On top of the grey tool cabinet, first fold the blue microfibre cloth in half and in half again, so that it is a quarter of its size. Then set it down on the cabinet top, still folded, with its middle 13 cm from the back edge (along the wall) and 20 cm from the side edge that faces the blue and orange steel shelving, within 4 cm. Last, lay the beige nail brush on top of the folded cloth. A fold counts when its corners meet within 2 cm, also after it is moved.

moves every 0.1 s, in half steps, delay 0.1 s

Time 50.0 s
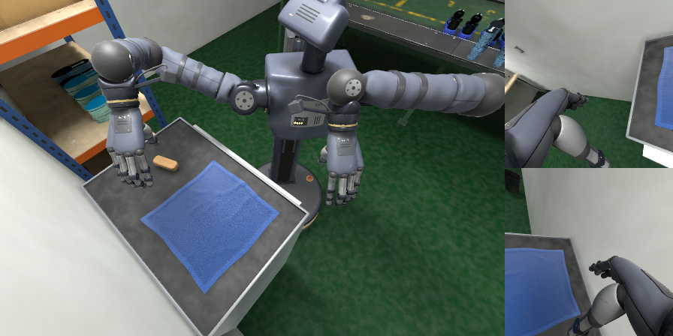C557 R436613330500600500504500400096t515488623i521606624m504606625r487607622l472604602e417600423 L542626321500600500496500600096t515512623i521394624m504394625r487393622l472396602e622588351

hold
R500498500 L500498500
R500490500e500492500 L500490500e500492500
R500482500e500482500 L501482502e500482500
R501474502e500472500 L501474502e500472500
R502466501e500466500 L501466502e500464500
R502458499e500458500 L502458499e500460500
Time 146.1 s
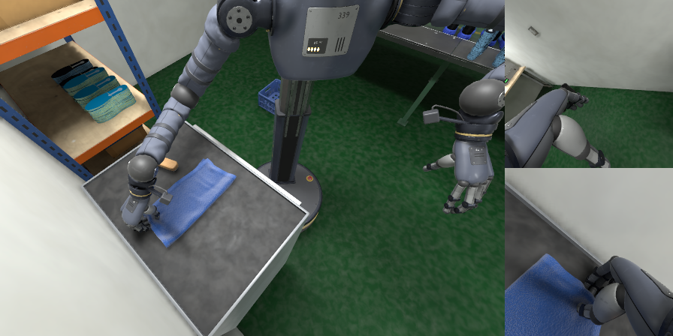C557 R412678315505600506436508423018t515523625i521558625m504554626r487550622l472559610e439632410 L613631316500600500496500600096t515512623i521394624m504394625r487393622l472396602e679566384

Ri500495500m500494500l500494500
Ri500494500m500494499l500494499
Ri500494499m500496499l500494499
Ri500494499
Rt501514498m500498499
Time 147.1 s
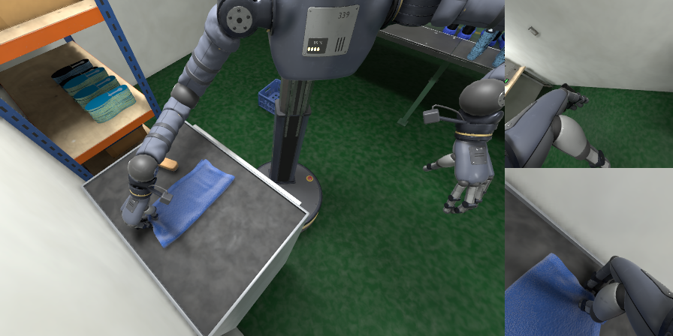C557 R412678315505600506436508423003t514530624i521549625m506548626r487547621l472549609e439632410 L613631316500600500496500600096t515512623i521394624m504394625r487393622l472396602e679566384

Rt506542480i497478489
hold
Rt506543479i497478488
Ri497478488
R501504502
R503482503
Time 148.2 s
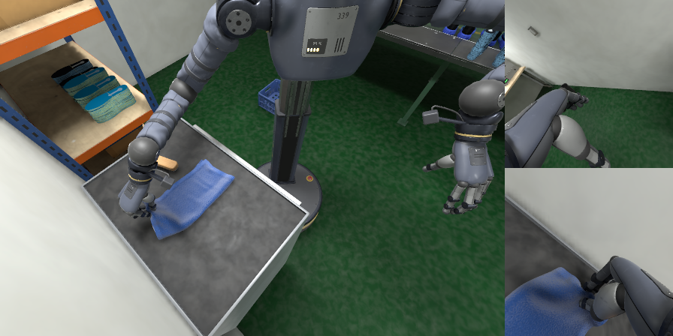C557 R416663320502600502436503423002t514531624i521548625m505549626r487547621l472549609e438630416 L613631316500600500496500600096t515512623i521394624m504394625r487393622l472396602e679566384

R541444551488500508500
R541454551488500510500m500486492
R542468555488498510500
R545478556488498510500
R545490558488500510500
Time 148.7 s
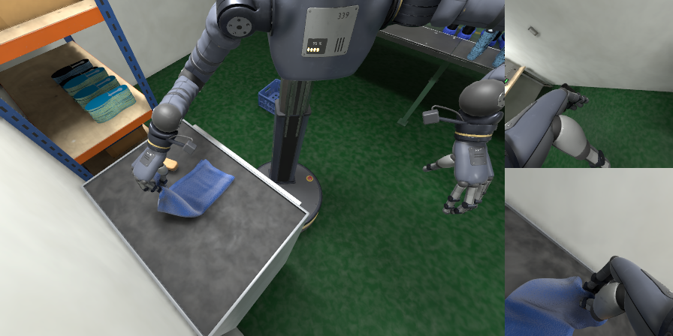C557 R427651334492599490437488423002t514532624i521549625m504549627r487547621l472549609e443631432 L613631316500600500496500600096t515512623i521394624m504394625r487393622l472396602e679566384

R547500558488500510500
R547514558487500512500
R545526556487498512500
R542536555488498510500e582478587
R539544550489500507500e569468578
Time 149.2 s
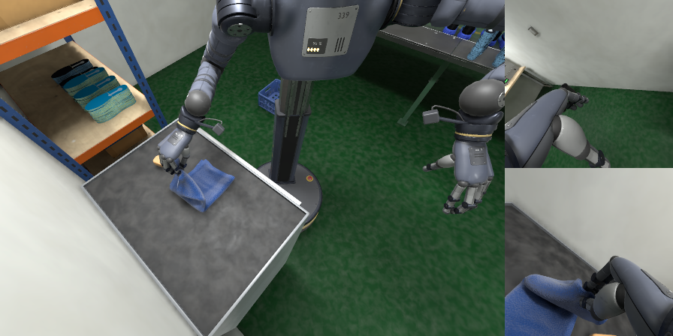C557 R438653349482596478439472425002t514533624i521549625m504550627r487547621l472549609e461631454 L613631316500600500496500600096t515512623i521394624m504394625r487393622l472396602e679566384

R535550544489500507500e552462567
R532556541490500509500e538462556
R526556534491500507500e528468540
R522552527493498504500e520476526
R515542519497498503500e514488515
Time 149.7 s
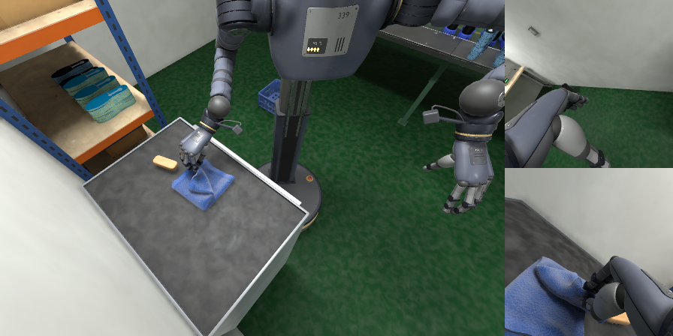C557 R447667359476592470442462429002t514533624i521549625m504550627r487547621l472549609e474622471 L613631316500600500496500600096t515512623i521394624m504394625r487393622l472396602e679566384

R510532512e510496508
R504516505e505498503
R501506502500500500500e501498502
Re498500501
hold
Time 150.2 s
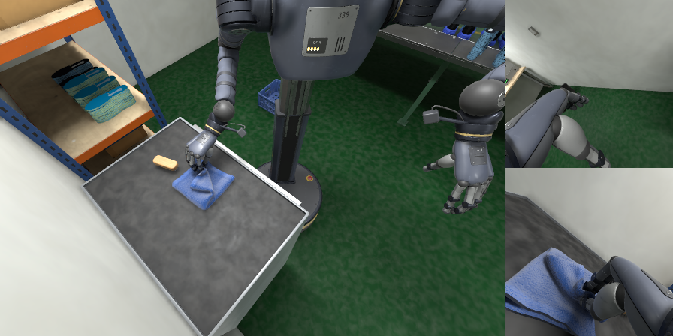C557 R449672361475592469443460429002t514533624i521550625m504550627r487547621l472549609e477620473 L613631316500600500496500600096t515512623i521394624m504394625r487393622l472396602e679565384

R498494499
R490470488e461496494
R480446474e433496483
R470438459e423502467
R464446452e428510458
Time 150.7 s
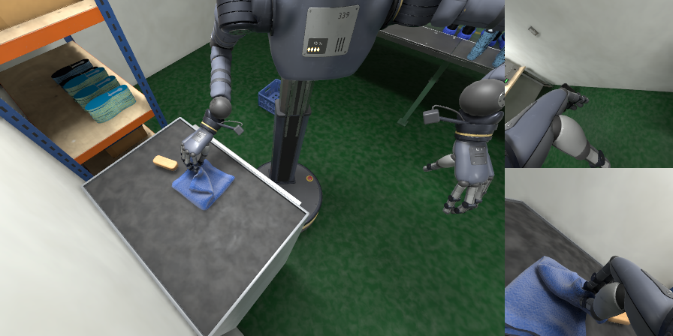C557 R445663356475592469443460429002t514533624i521550625m504550627r487547621l472549609e465620470 L613631316500600500496500600096t515512623i521394624m504394625r487393622l472396602e679566384

R476470467e457508470
R496498493e494504493
R518524520e532500518
R530542535e554496531
R527546532498500501500e551496527
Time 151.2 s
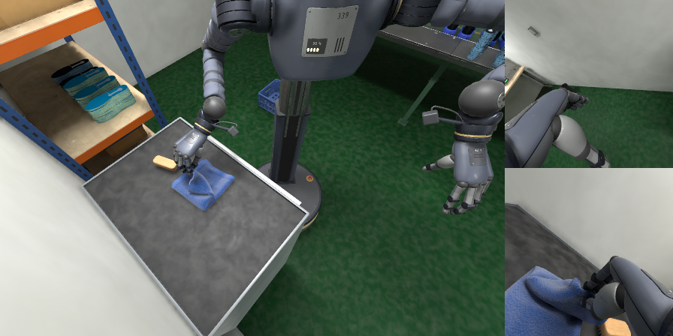C557 R444663355475592469443460428002t514533624i521550625m504550627r487547621l472549609e462621467 L613631316500600500496500600096t515512623i521394624m504394625r487393622l472396602e679566384

R519544524e530496517
R510536512e514498506
R504526507
R501514504
hold
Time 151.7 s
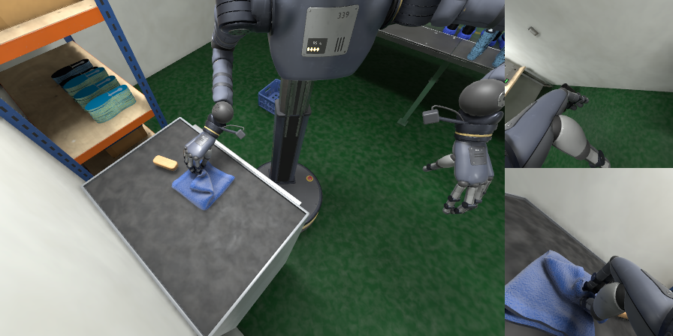C557 R448672359475591468443460429002t514533624i521550625m504550627r487547621l472549609e471620471 L612631316500600500496500600096t515512623i521394624m504394625r487393622l472396602e679566384

hold
R500500500
Rt506539481
Rt505530487i498485493m501492494r500505501l499505501
Rt502509497i500503499m500506497r499514501l499511501
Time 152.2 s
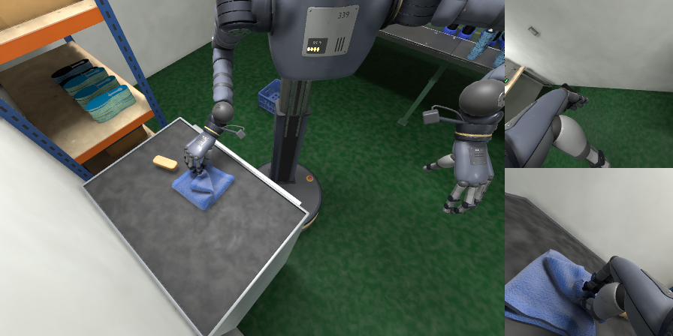C557 R448672359475591468443460429002t514533624i521550625m504550627r487547621l472549609e471620471 L613631316500600500496500600096t515512623i521394624m504394625r487393622l472396602e679566384

Rt501495500i499515500m500513499r500515501l500517501
Rt501492501i499516500m500515499r501510499
Rt501490501i499514499m500512499r501509499l501507499
Ri500506499m500505499l501505499
Rt500499500i500501500
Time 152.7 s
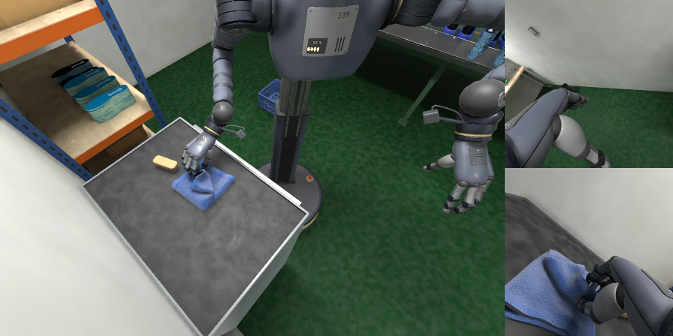C557 R448672359475591468443460429026t515527624i521568625m504568625r488565621l472566609e471620471 L613631316500600500496500600096t515512623i521394624m504394625r487393622l472396602e679566384

Rm500499500
R506498507t500503500i500501500m500501500r500498500l500498500e497494505
R512498513t500508499i500499499m500499500r500497500l500496500e496488509
R522498521t501512498i500497499m500498500e498482515
R534496524t501510497i500496499e498480515
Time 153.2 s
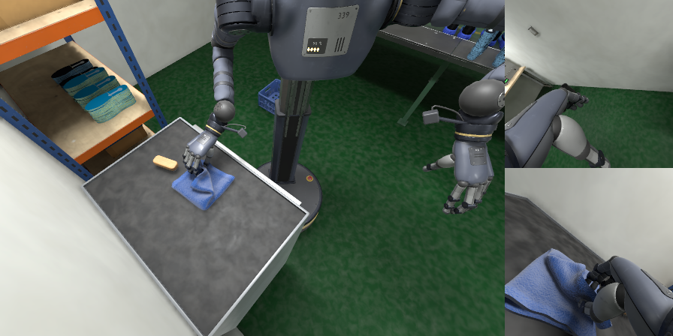C557 R450672361475592468443460429022t515531624i521568625m504568625r488565621l472567609e471619472 L613631316500600500496500600096t515512623i521394624m504394625r487393622l472396602e679566384

R545496521t500506499r500498500e499484513
R551496513t499500500i500499500m500499500l500499500e497492505
R559492504t499497501i500501501e499502498
R561490496t500496501r500498500l500498500e497512488
R557486488t500490502i500502501m500501501r500504500l500504500e497522482
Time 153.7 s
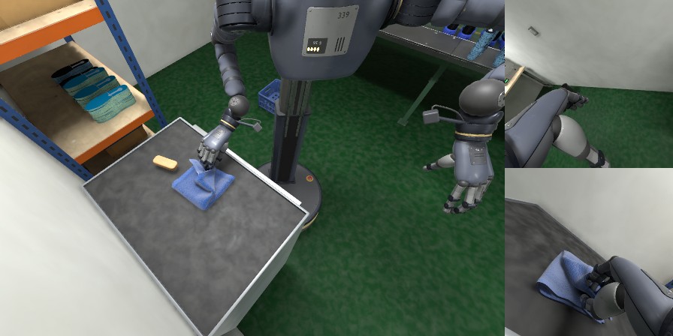C557 R463670365475591468443459429014t515536623i521565625m504565625r488563621l472565609e471616475 L613631316500600500496500600096t515512623i521394624m504394625r487393622l472396602e679566384

R550478486e503524481
R534462488501502504500m500501500e492520479
R517452493502504508500e488514480
R505468496502502506500
hold
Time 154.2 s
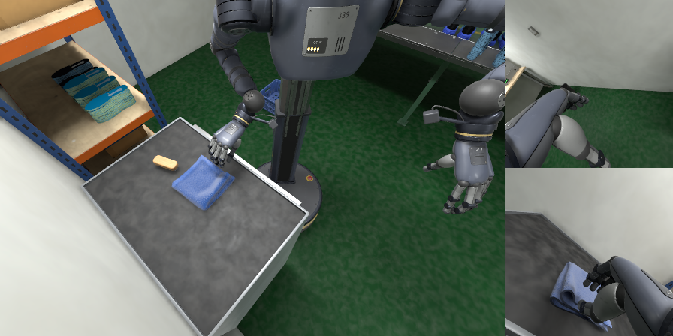C557 R472661362471591469443458430024t515527625i521567625m504566625r488567621l472569609e469621470 L613631316500600500496500600096t515512623i521394624m504394625r487393622l472396602e679565384

hold
R500500500
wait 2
R472498483502502499500t500497500i500502500m500503500r500503500l500503500
R442498464508506498500t500489500i500511500m500511500r500511500l500511500
R427498452517510495500t500481500i500519500m500517500r500514501l500519500e460542438
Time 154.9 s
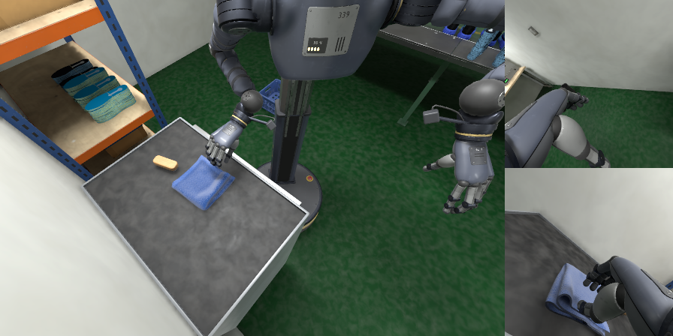C557 R467661359471592472441460430031t515524625i521570626m504570625r488571621l472573609e467624466 L613631316500600500496500600096t515512623i521394624m504394625r487393622l472396602e679565384

R428498451525510491500t500480500i500519500m500518500r500518500l501517500e454544423
R444504462522506483500m500513500r500513500
R464510477520502474500
R473512485516500469500r500503500l500502499
R476514488514500469500
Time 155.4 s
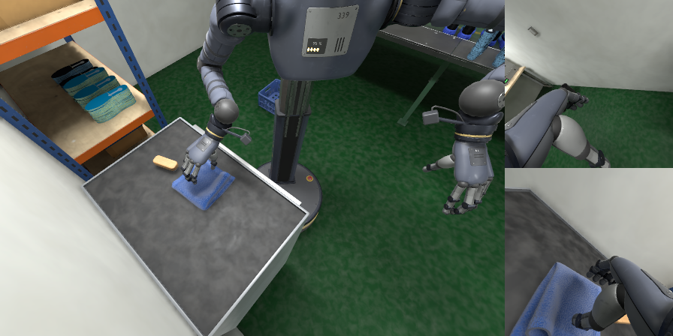C557 R454663351485598490434482427070t515504625i521589626m504589625r487589622l473590609e458630453 L613631316500600500496500600096t515512623i521394624m504394625r487393622l472396602e679565384

R483522490514502477500
R492528492512502484500l500500501
R496520495l500499501
R500506500l500499500
hold
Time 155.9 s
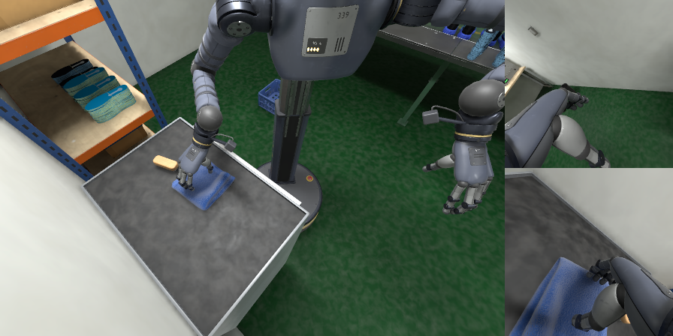C557 R451668349500600500432500427070t515504625i521589626m504589625r487590622l473590609e452631446 L613631316500600500496500600096t515512623i521394624m504394625r487393622l472396602e679565384

Rl500501500
hold
hold
R500522500
R500540500
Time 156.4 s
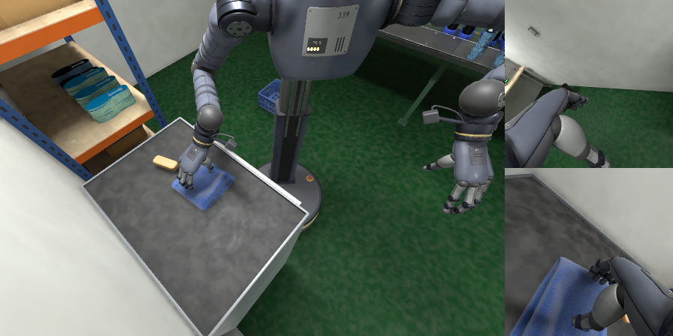C557 R452669349500600500432500427070t515504625i521589626m504589625r487590622l472591608e453631447 L613631316500600500496500600096t515512623i521394624m504394625r487393622l472396602e679565384

R499540502
R499530502502500499500
R501516502
hold
R500504500500500500500
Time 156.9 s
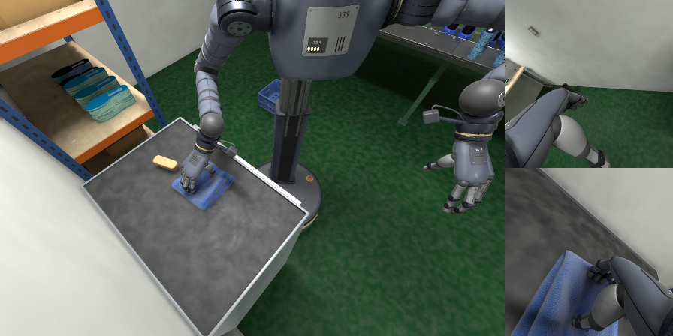C557 R452675349500600500432500427070t515504625i521589626m504590625r487590622l472591609e455631447 L613631316500600500496500600096t515512623i521394624m504394625r487393622l472396602e679565384

hold
R498504499i500501500e491498498
R489504489
R477504477
R462504461
R453504449t499501500
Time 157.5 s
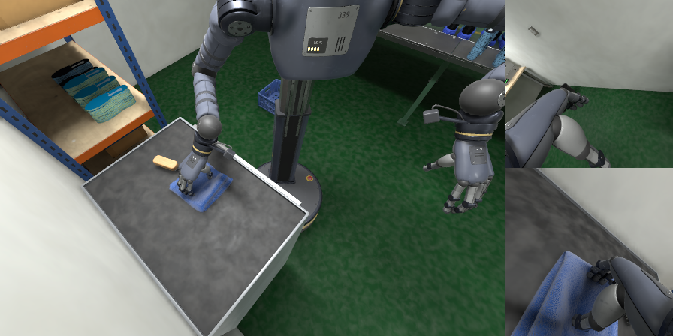C557 R448675345500600500432500427070t515504625i521588626m504589625r487590622l472591609e451632443 L613631316500600500496500600096t515512623i521394624m504394625r487393622l472396602e679566384

R447504444
R445504445m501500501
R445504445i500502500
R443504445r500501500
R439504452t501501499i500503499m500501500
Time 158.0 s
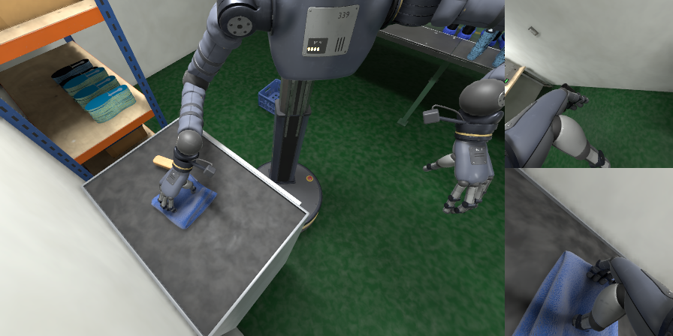C557 R434675330500600500432500427069t514504624i521588626m504588626r488590622l472591609e445633429 L613631316500600500496500600096t515512623i521394624m504394625r487393622l472396602e679566384

R432504465m500502500e468484467
R425504485
R424504509i500502500
R429504530
R435504541t499500501
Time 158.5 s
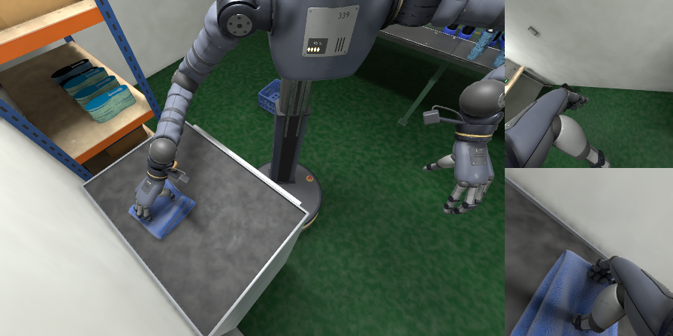C557 R417675327500600500432500427070t516505623i521590625m504590625r488590622l472591609e438629426 L613631316500600500496500600096t515512623i521394624m504394625r487393622l472396602e679566384

R440504546r500499500
R446504544t499499501m499500500
R458506536i500500501
R468504527
R481496515
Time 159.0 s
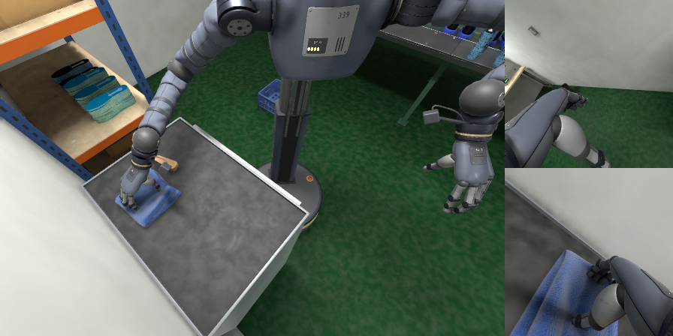C557 R404675337500600500432500427070t516505625i521590625m504590625r488590622l472591609e435623435 L613631316500600500496500600096t515512623i521394624m504394625r487393622l472396602e679566384

R492488508i499500500
R499472502t499502500m500499500r500495500l500496501
R500460500t500508500i500497500m500497500
R500468500t501515500i500494500m500496500
Rt500497500i501500500m500501500r500504500l500504499
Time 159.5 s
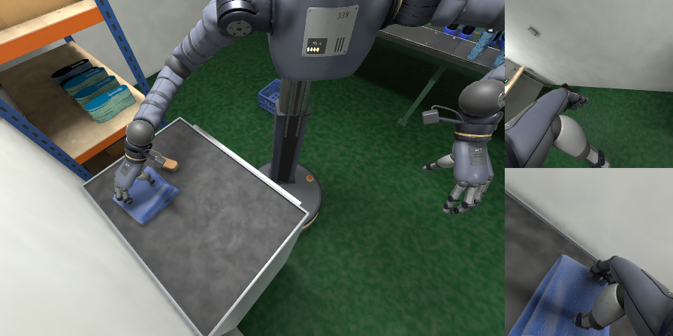C557 R403669339500600500432500427064t515509625i521588626m504588625r488586622l473587609e433621437 L613631316500600500496500600096t515512623i521394624m504394625r487393622l472396602e679566384

Rm500502500
Rl500503499
R501498502t500499500i500498500m500498500r500498500l500498501
R509480518500494500500t500509500i500496500
R519464540500486500500t500501500i500499500
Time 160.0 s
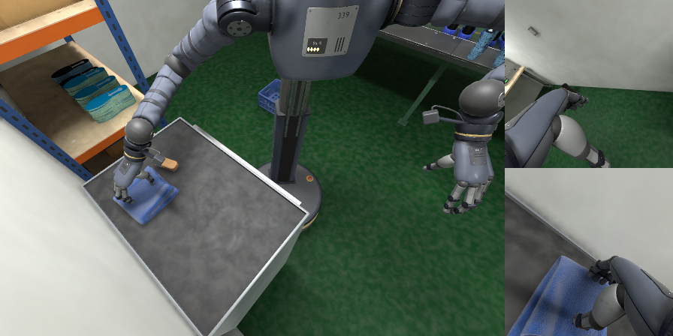C557 R403668339500600500432500427067t515506625i521588626m504588625r488588622l472590609e433620437 L613631316500600500496500600096t515512623i521394624m504394625r487393622l472396602e679566384

R531468568500482500500t500508500i500496500m500497500e511464578
R539482589500480500500t500497500i500500499m500499500
R541492595499480498500
R537498589499480498500t500496499i500502500e565486586
R531504576500480500500e579508567
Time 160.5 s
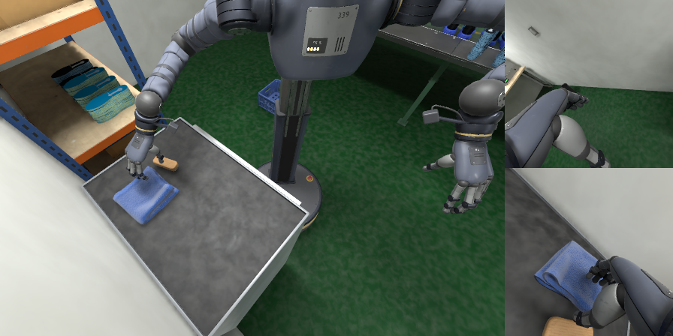C557 R412662360500600500446500416062t515509625i521585625m504586625r488587622l472589609e438612457 L613631316500600500496500600096t515512623i521394624m504394625r487393622l472396602e679566384

R527512561500482500500e575518548
R517522539502486499500e556522524
R510526520502490499500e539524506
R502518508e520516499
R501508502
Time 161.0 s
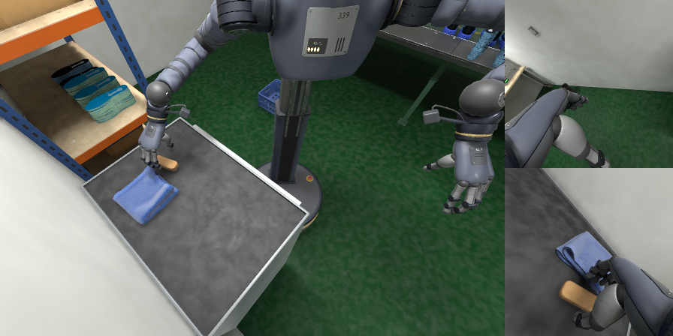C557 R417666372500600500457500410063t515508624i521586626m504586625r488587622l472589609e455616468 L613631316500600500496500600096t515512623i521394624m504394625r487393622l472396602e679566384

hold
hold
R497518497t500505500i500496500m500496500r500496500l500497500
R493538496t500513500i500489500m500488500r500488500l500489500
R495544495t500513500i500489500m500488500r500488500l500489500
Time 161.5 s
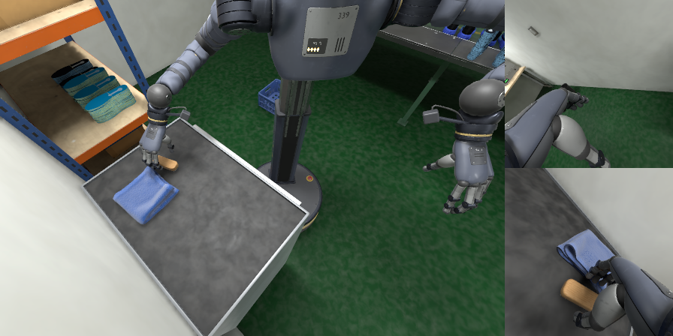C557 R417669371500600500457500410059t515510624i521584626m504584625r488585622l472586610e456617467 L613631316500600500496500600096t515512623i521394624m504394625r487393622l472396602e679566384

R498540499t500511500i500488500m500488500r500488500l500490499
R500526500t500509500i500488500m500489500r500488500l500490500
R500512500t500508500i500494500m500495500r500495500l500494500
Rt500498500i500497500m500499500r500499500l500494500
Rt501514497i499493498m500497499r500497499l500495500
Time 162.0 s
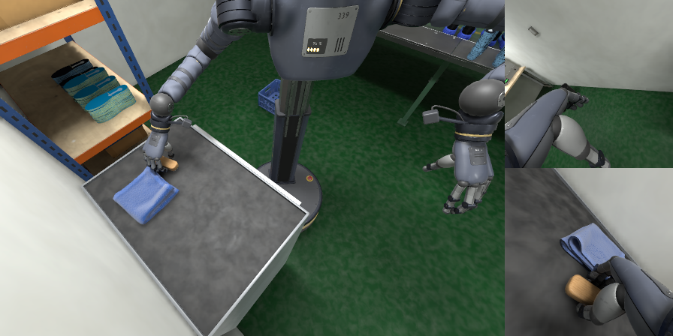C557 R416676371500600500457500410032t515522625i521569626m504569626r487569622l472571609e458620466 L613631316500600500496500600096t515512623i521394624m504394625r487393622l472396602e679566384

Rt503528491i499485496m501492497r500495499
Rt504539484i499480493m501489496r500494498
Rl501497499
Rt502538484i499477492m500487496r501495499
Ri500476492
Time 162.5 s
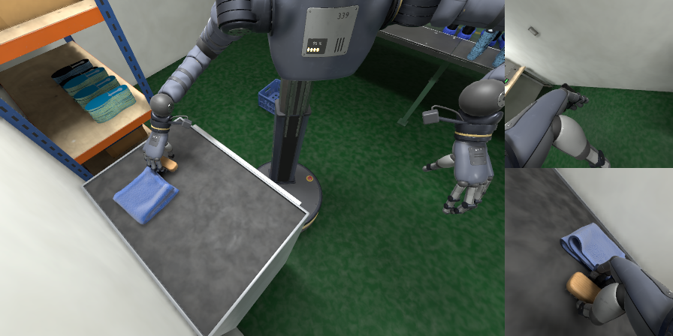C557 R416677371500600500457500410027t518526624i520569626m504568625r487567621l472566609e458620466 L613631316500600500496500600096t515512623i521394624m504394625r487393622l472396602e679566384

Rt500535486i500476492
R500496500t499531488i500479493m501490496
R500476500t498527491i499482495m501491497l500500501
R497454497t497524493i499485496m501493498r500497499
R487444477t497521494i500486497
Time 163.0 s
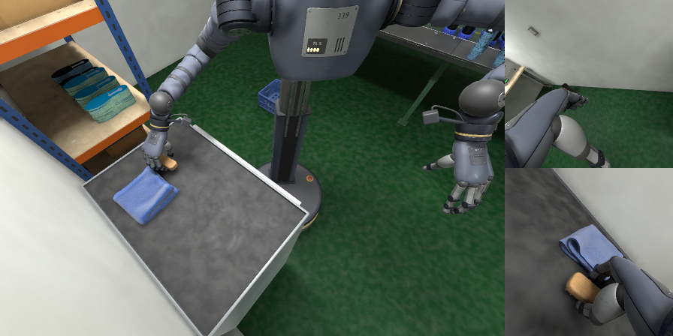C557 R416673371500600500457500410028t517525624i521568626m504567626r488567622l472566609e457619466 L613631316500600500496500600096t515512623i521394624m504394625r487393622l472396602e679566384

R473448454t497519495i500488497m500494498r500498500l501498499
R458468431499500498500t497518495i500489497
R448492417t498519495
R447502413t498523493i499488497r500497499l500499500
R453502420t499527492i499486496m500493498r500496499
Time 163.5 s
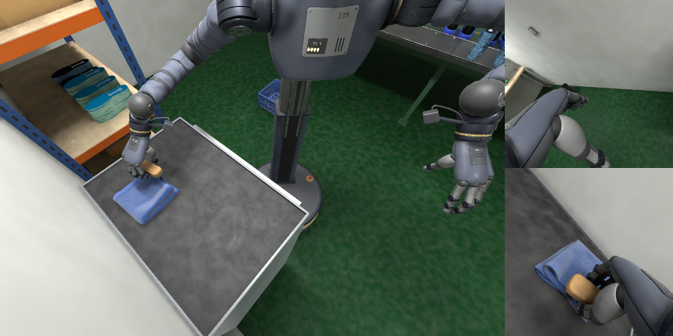C557 R406665355501600500457500410029t516523624i521567626m504567626r488567622l473566609e444620455 L613631316500600500496500600096t515512623i521394624m504394625r487393622l472396602e679566384

R465512439t499528491
R477524461
R488530480
R496528493t499527491
R500518500
